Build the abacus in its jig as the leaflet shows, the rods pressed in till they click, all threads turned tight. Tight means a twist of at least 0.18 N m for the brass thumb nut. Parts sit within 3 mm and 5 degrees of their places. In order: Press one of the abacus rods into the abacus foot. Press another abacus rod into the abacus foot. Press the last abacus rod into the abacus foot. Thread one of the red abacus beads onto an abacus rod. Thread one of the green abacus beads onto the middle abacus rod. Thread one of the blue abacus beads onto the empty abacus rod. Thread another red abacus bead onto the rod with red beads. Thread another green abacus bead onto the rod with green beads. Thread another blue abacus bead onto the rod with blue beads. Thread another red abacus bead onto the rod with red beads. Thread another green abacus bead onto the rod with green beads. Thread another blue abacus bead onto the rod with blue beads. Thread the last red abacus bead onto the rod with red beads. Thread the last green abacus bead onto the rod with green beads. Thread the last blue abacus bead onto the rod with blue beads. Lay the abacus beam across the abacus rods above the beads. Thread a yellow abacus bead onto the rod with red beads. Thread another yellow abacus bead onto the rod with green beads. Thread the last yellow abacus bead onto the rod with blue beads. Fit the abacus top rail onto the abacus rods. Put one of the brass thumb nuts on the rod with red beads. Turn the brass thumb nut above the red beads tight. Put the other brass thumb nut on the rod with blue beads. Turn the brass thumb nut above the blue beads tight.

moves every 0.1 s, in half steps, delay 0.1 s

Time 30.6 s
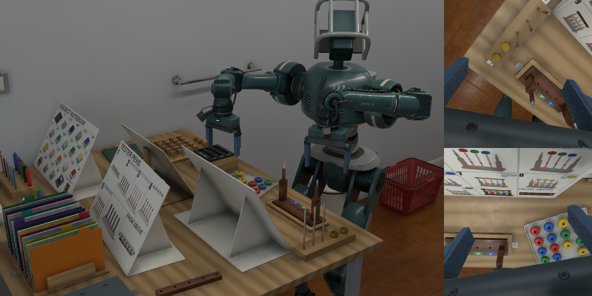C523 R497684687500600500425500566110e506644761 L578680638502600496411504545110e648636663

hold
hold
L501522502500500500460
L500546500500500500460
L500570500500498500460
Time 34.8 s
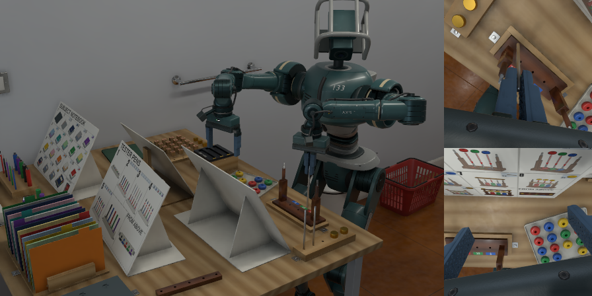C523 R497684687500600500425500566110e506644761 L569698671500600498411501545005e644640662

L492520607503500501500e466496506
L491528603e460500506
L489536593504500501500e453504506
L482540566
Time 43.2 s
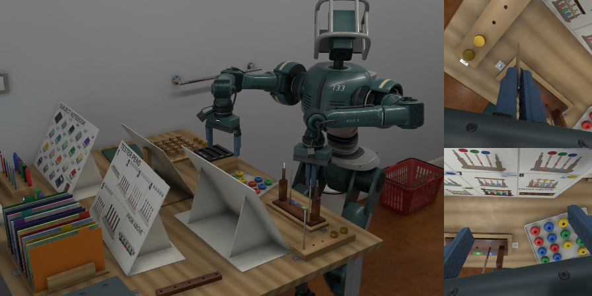C523 R497685687500600500425500566110e506644761 L568700654500600498411501545005e643642661

L500504604504500501500
L506512604
L510518603e496494501
L514524597e490496502
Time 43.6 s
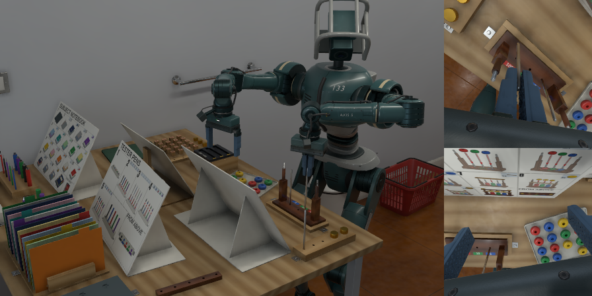C523 R497684687500600500425500566110e506644761 L569702676500600499411500545005e643641661

L513530589e485500501
L500536564e477508500
L486534537502500499500e470512500
L487522516e479508501
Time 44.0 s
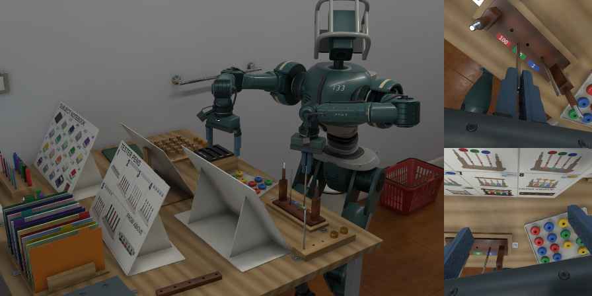C523 R497684687500600500425500566110e506644761 L569708690500600500411500545005e638642662

L493510505
hold
hold
L490502502
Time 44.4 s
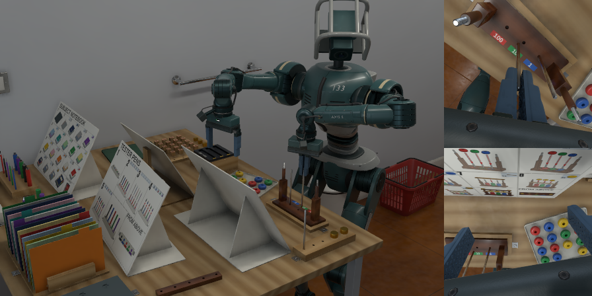C523 R497684687500600500425500566110e506644761 L568710691500600500411500545005e637643662

L482506502502500499500
L482510504
L490512502
L496512501
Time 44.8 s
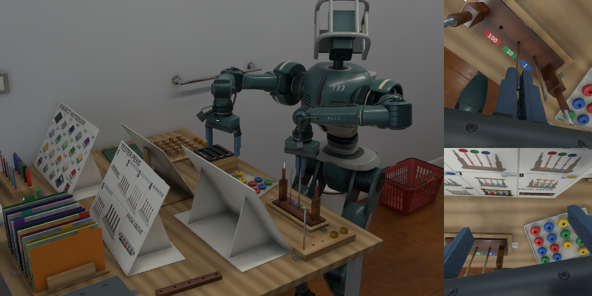C523 R497684687500600500425500566110e506644761 L565711691500600501411500545005e634644662

L500512500
L500508500
hold
hold
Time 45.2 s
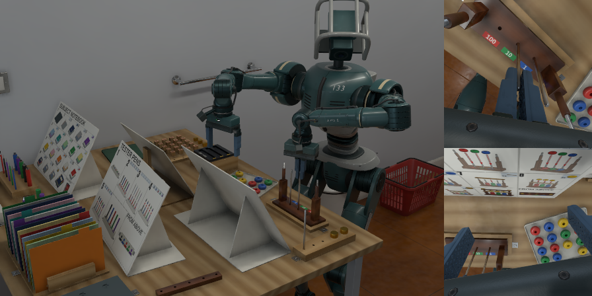C523 R497684687500600500425500566110e506644761 L565713691501600501411500545005e633645662

L500500500
L500502500
L500510500
L500518500
L500522500
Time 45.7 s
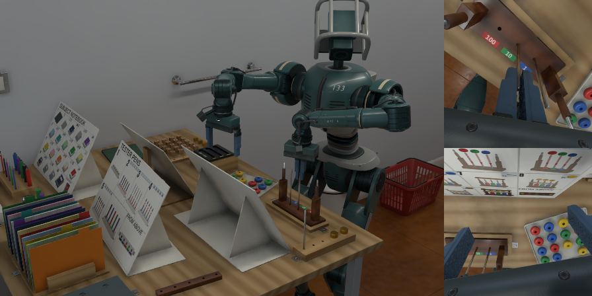C523 R497684687500600500425500566110e506644761 L565714691500600501411500545005e633645662

L500522500
hold
hold
hold
L500508500
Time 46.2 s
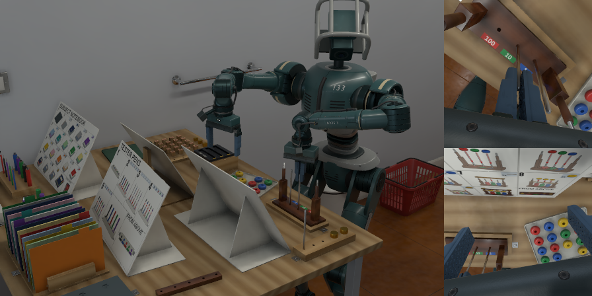C523 R498684687500600500425500566110e506644761 L565716691500600500411500545005e633646662

L500498500
L500496500
hold
hold
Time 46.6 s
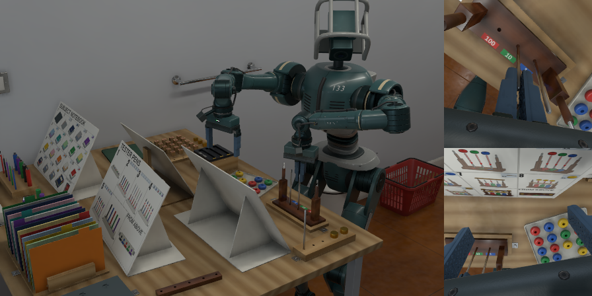C523 R497685687500600500425500566110e506644761 L565716691501600501411500545005e633646662

L500498500501500502515
hold
hold
L500502500
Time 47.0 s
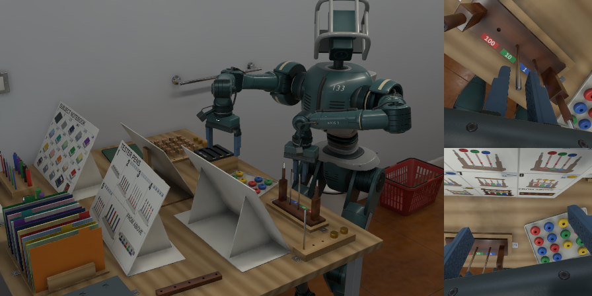C523 R497684687500600500425500566110e506644761 L565715691500600501411499545020e633646662

L500490500
L500470500e501480504
L498446490e508468505
L499432473499500498500
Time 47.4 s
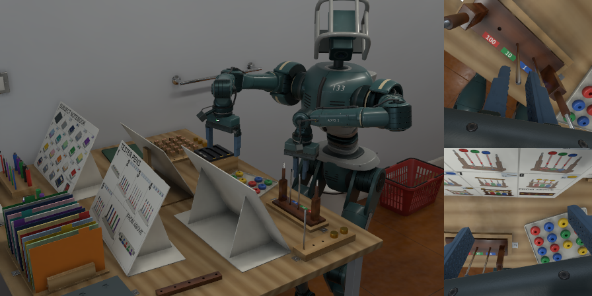C523 R497684687500600500425500566110e506644761 L565710690500600501411499545020e634643662

L497436446499500498506
L496454418497500499500
L496474401
L496490395497500499500e514502497
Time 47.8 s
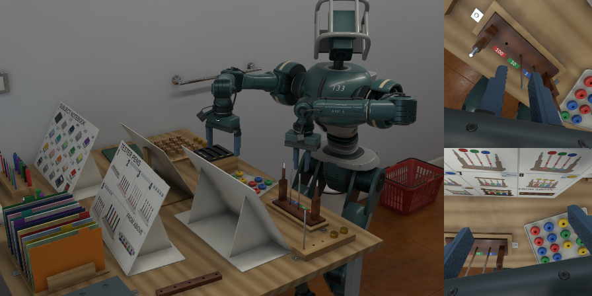C523 R497684687500600500425500566110e506644761 L564699676500600500411501545026e638641662

L495500393
L493504394
L494508396498500501500
L493512394496500501500
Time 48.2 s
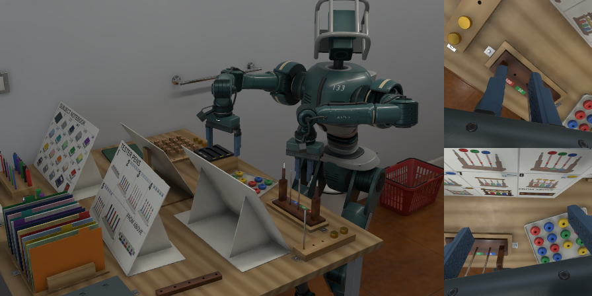C523 R497684687500600500425500566110e506644761 L563700653501600499411501545026e638643662

L495512398e475510501
L493512398496500499500
L493512411
L495512429
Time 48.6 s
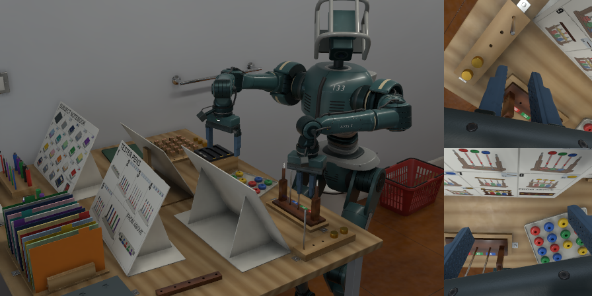C523 R497684687500600500425500566110e506644761 L563702633501600498411502545026e632646662

L497506452
L497502480
hold
hold
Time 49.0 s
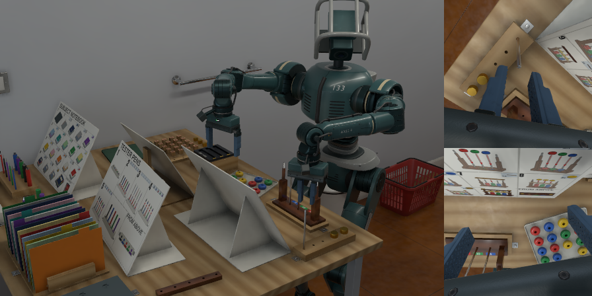C523 R497684687500600500425500566110e506644761 L562703627501600497411503545026e629647663

hold
hold
L500516500500500500497
L499532498
L501544497
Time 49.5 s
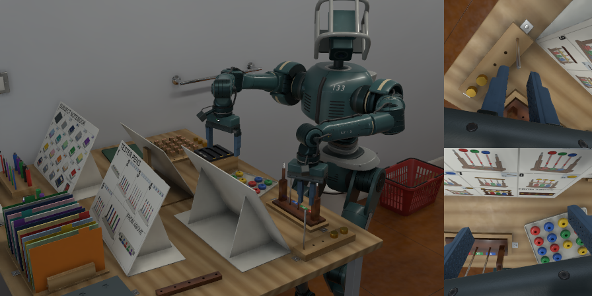C523 R497684687500600500425500566110e506644761 L562706627501600497411503545023e629649662

L501546497
L500544500
L499538498e496510499
L499522498
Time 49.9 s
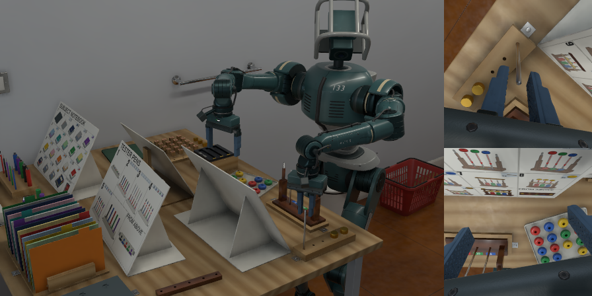C523 R497684687500600500425500566110e506644761 L562715627502600497411503545023e629653662

hold
hold
L500500500500500500477
hold
hold
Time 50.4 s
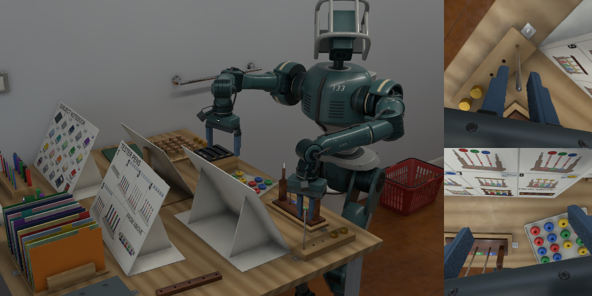C523 R497684687500600500425500566110e506644761 L562716627501600497411503545021e628653662

hold
hold
hold
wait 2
L499478503
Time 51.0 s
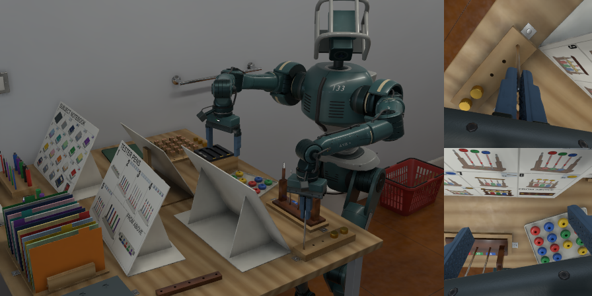C523 R497684687500600500425500566110e506644761 L562716626502600497411503545005e628653662

L500454506
L499430522
L499424543501502502500
L500434570500506500500
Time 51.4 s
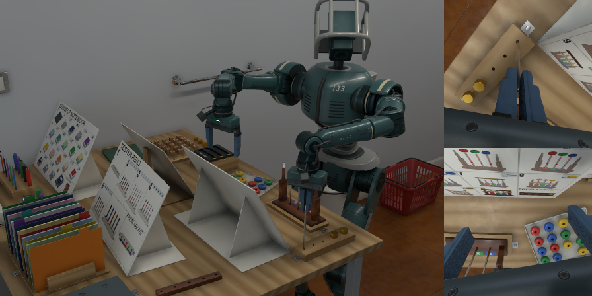C523 R497684687500600500425500566110e506644761 L562706629501600497411503545005e631647662

L501454591502506499500e528466500
L502470606504506499500e526472501
L506480609504508499500e522480501
L510490609502508499500e522486501
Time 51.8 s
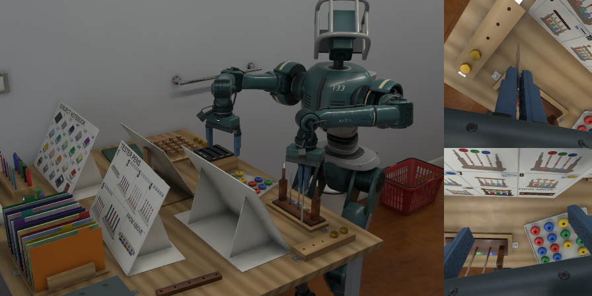C523 R497684687500600500425500566110e506644761 L562697645501600497412502548005e635642662

L516498607503508501500e517488500
L528510605504510501500e523496498
L540522598504512501500e530504495
L555540576504512501500e542514493
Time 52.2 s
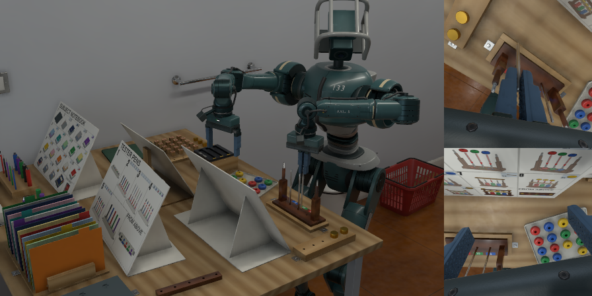C523 R497684687500600500425500566110e506644761 L565696668500600498416501554005e640640662

L560552555502508499500e546522492
L540558532502504499500e528522494
L509550518502502499500
L495530508
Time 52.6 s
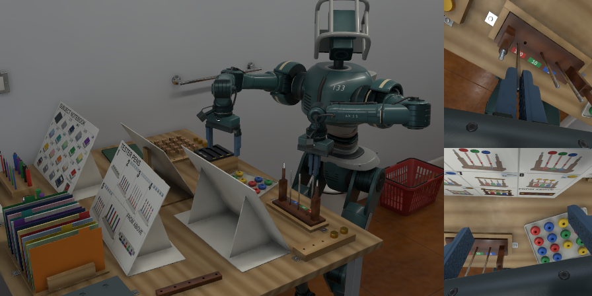C523 R498684687500600500425500566110e506644761 L575706680500600499419500559005e648643661

hold
hold
hold
L490504502502500499500
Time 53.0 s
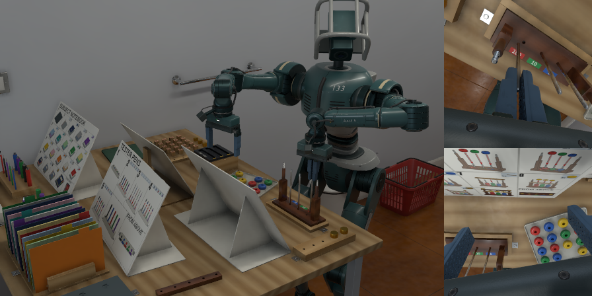C523 R498684687500600500425500566110e506644761 L575710681500600500419500559005e647645661

L481508505
L482512504501500497500
L490512502
L496514499
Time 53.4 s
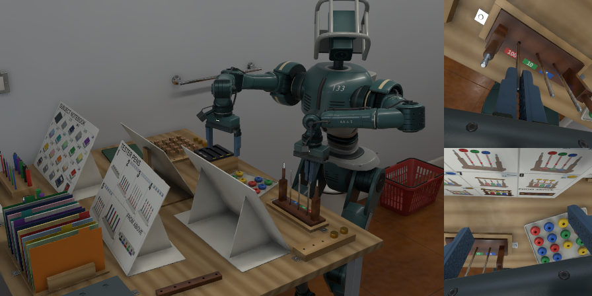C523 R497684687500600500425500566110e506644761 L572711682501600501419500559005e643645661

L498514501
hold
hold
hold
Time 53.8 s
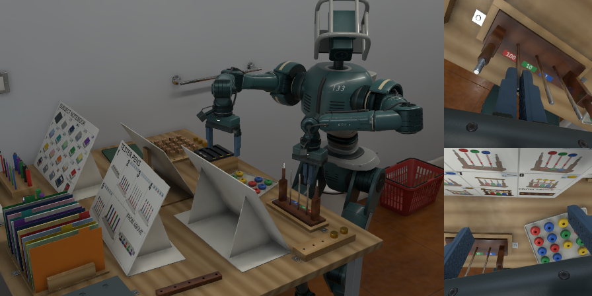C523 R497684687500600500425500566110e506644761 L571714682501600501419500559005e642647660

L502508499
L500518500
L500524500
L500522500
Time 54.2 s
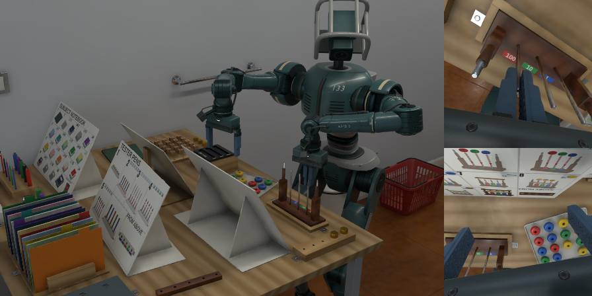C523 R497684687500600500425500566110e506644761 L571716682501600501419500559005e642647660

L500520500
hold
L502520499502500499500
hold
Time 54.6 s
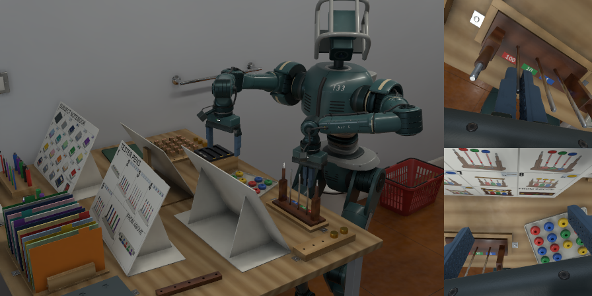C523 R498684687500600500425500566110e506644761 L571717682501600501419500559006e642648660

hold
L500506500
L500500500
L500498500
hold
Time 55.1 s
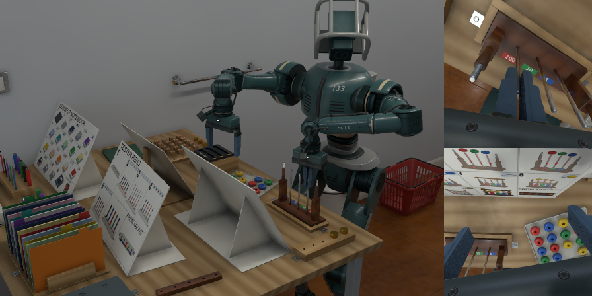C523 R497685687500600500425500566110e506644761 L571717682501600501419500559005e642648660

hold
hold
R492494518 L500498500500500500515
R482486538
R471476562 L501482502
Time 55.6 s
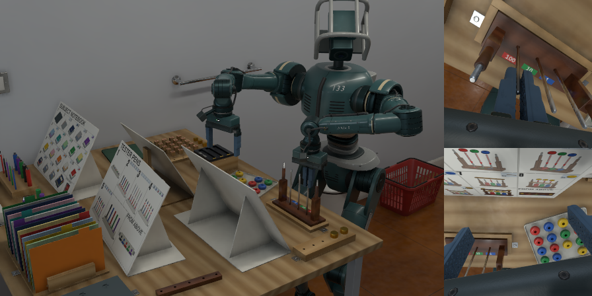C523 R497684688500600500425500566110e505644762 L571717682501600501419500559011e642648660

R466472576 L501464502
R462470584 L499440503500502500500e504468505
R462470582 L494426506500506500500e496464508
R469474567 L480428522500510500500e478466510
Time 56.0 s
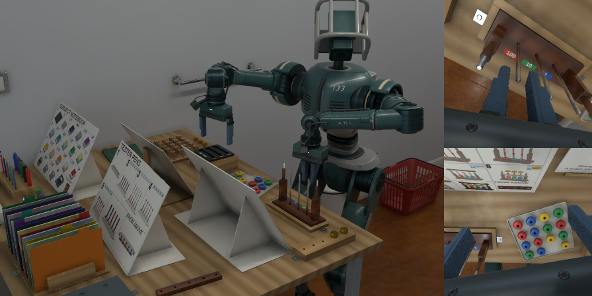C523 R490679703500600500425500566110e496642776 L571710682501600501420500560020e643645661

R478482551 L471440536502516499500e462468514
R488490526 L467456538500514500500
L473470531500510500500
R500500500 L485486518
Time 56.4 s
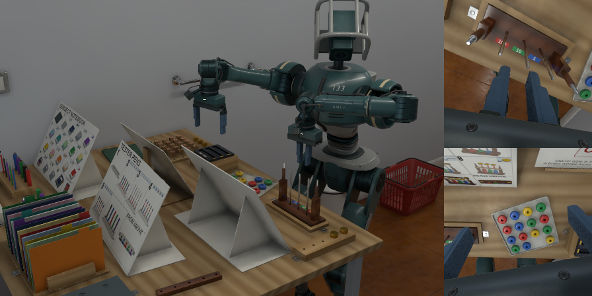C523 R485675714500600499425500566110e491641786 L565696689501600501426500567020e635637664

L496496506
hold
hold
B498498500
B493494500
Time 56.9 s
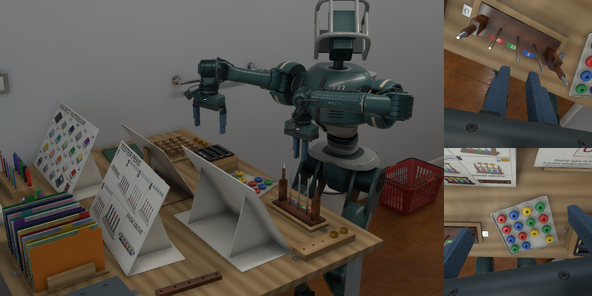C523 R486675714500600500425500566110e492641786 L564695690501600501427500568020e634637664

B486487500
B478480501
B472473501
B466469501
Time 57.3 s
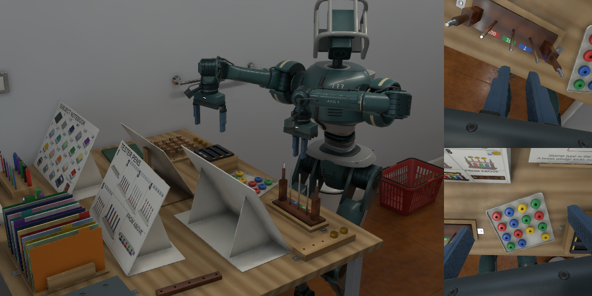C523 R486675720500600500425500566110e491641792 L564695697501600501426500568020e634637671

B463466501
B462465501
B462464502
B463466501
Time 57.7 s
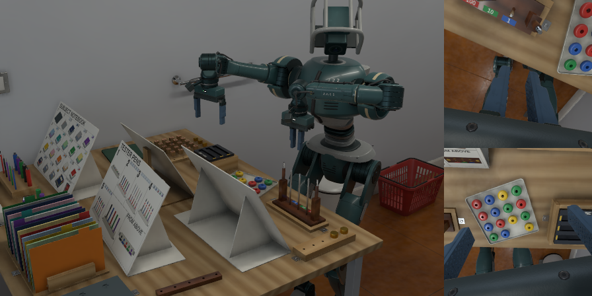C523 R485675743500600500425500566110e490641817 L564695720501600501426500568020e634637696

B466469501
B471474501
B478479501
B485486501
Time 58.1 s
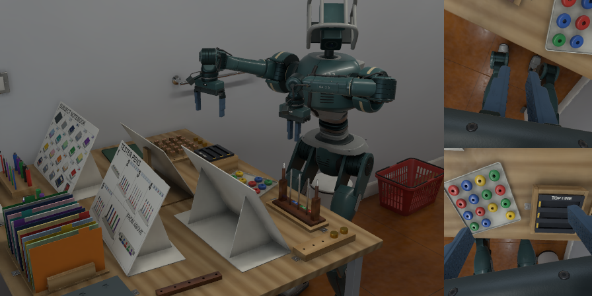C523 R485675759500600500424500566110e490641831 L563695736501600501426500567020e634637710

B493493500
hold
hold
hold
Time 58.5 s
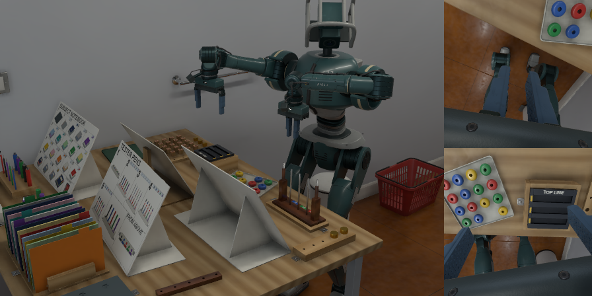C523 R484675764500600500424500565110e490641836 L563695742501600501426500567020e634637716

hold
L491510499495504504520
L481522494493510509500
L471536489488516515500
